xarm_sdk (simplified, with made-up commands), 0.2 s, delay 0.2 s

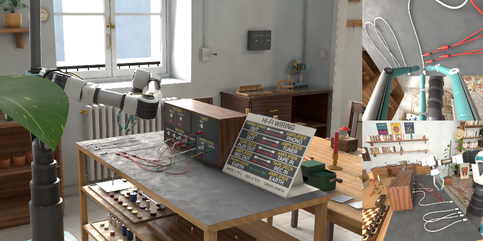R 420 -72 138, -18 29 -94, -74 -67 -7, 20, tips 0 -16 199, 14 8 199, -14 8 200. Base. Camera -820 -2287 700, 57 79 -20, 81 -59 0
arm.set_servo_cartesian([420.4, -72.2, 138.4, -175.8, 19.6, -46.3])
arm.set_gripper_position(95)
arm.move_thumb(0.0, -16.3, 199.4)
arm.move_index(13.7, 8.4, 199.1)
arm.move_middle(-14.0, 8.2, 199.6)
base.move(0.0, 0.0, 0.0)

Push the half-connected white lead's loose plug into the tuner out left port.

arm.set_servo_cartesian([341.6, -26.0, 95.9, -175.6, 20.5, -0.6])
arm.move_index(14.0, 8.4, 199.2)
arm.move_middle(-14.1, 8.2, 199.6)
base.move(0.1, 0.0, 0.0)
